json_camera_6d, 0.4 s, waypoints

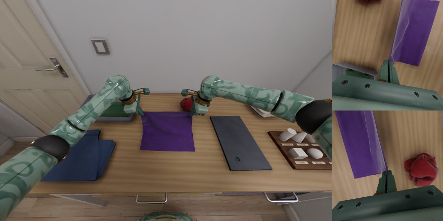R 135 16 615, -20 53 83, -1 -84 54, 2. L -132 13 611, 24 52 82, 0 84 -54, 2. Base. Head 0 46. Camera 599, 0 -70 -72
{"right": {"position": [0.135, 0.016, 0.615], "rotation": [-0.980, -0.096, -0.177, -0.014, -0.844, 0.536], "gripper": 0.002}, "left": {"position": [-0.132, 0.013, 0.611], "rotation": [0.970, -0.128, -0.206, -0.002, 0.844, -0.536], "gripper": 0.002}, "base": [0.000, 0.000, 0.000], "head": [-0.001, 0.800]}

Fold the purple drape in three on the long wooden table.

{"right": {"position": [0.135, 0.016, 0.629], "rotation": [-0.980, -0.098, -0.175, -0.011, -0.843, 0.537], "gripper": 0.002}, "left": {"position": [-0.132, 0.013, 0.624], "rotation": [0.970, -0.127, -0.207, -0.006, 0.841, -0.541], "gripper": 0.002}, "base": [0.000, 0.000, 0.000], "head": [-0.002, 0.800]}
